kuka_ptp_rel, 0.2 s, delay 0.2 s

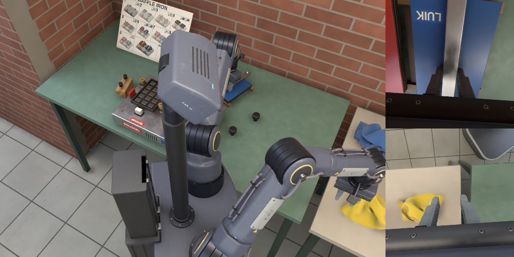R joints -49 51 -42 80 14 65 135, 513 -35 1041, 0 0 -100, -82 57 0, 36. L joints 60 42 -14 72 2 48 -34, 255 692 867, 0 0 -100, 58 -81 0, 24. Torso joints 581. Base. Camera -29 -502 2096, 5 61 -79, 99 -11 -1

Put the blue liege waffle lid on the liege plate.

R: PTP_REL {A1 0.03, A2 -0.18, A3 -0.03, A4 0.24, A5 -0.01, A6 -0.14, A7 -0.14}
L: PTP_REL {A1 -1.78, A2 -4.23, A3 -1.04, A4 2.47, A5 -0.46, A6 1.81, A7 2.21}
L: GRIP(0.0)
